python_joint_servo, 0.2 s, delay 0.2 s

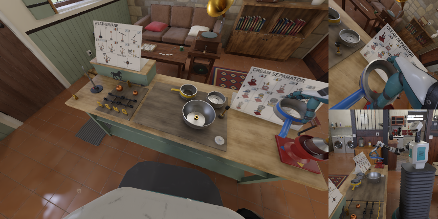R joints 27 60 93 59 -83 3, 490 -537 254, -7 0 -100, 100 -2 -7, 96, tips 15 -23 117, 21 116 117, 4 116 120, -13 111 119, -28 109 99. Torso joints 345. Base. Camera 84 5 677, 59 11 -80, 17 -99 -1
arm.servo_j([0.466, 1.047, 1.616, 1.025, -1.442, 0.051])
arm.gripper.move(0.096)
arm.move_thumb(0.015, -0.023, 0.117)
arm.move_index(0.021, 0.116, 0.117)
arm.move_middle(0.004, 0.116, 0.120)
arm.move_ring(-0.013, 0.111, 0.119)
arm.move_little(-0.028, 0.109, 0.099)
torso.move(0.345)
base.move(0.000, 0.000, 0.000)

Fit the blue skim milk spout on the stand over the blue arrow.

arm.servo_j([0.470, 1.045, 1.616, 1.023, -1.448, 0.050])
arm.move_thumb(0.012, -0.004, 0.123)
arm.move_index(0.020, 0.109, 0.120)
arm.move_middle(0.005, 0.104, 0.123)
arm.move_ring(-0.011, 0.103, 0.122)
base.move(0.000, -0.001, -0.117)
